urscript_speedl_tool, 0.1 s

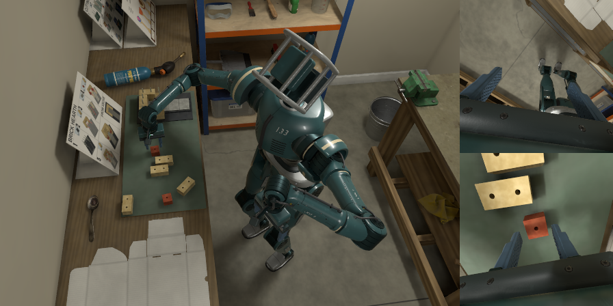R -320 1410 1079, -1 100 0, -97 -1 -25, 50. L 146 1101 541, 0 100 0, -56 0 83, 110. Base. Camera 1478, 2 80 59, 100 -2 0

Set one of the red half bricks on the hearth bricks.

speedl(in_tool([-0.001, -0.003, 0.079, 0.00, 0.00, 0.00]), a=5) # right
rq_move(138) # right
speedl(in_tool([0.000, 0.000, 0.000, 0.00, 0.00, 0.00]), a=5) # left
rq_move(0) # left
set_base([0.000, 0.000, 0.00])
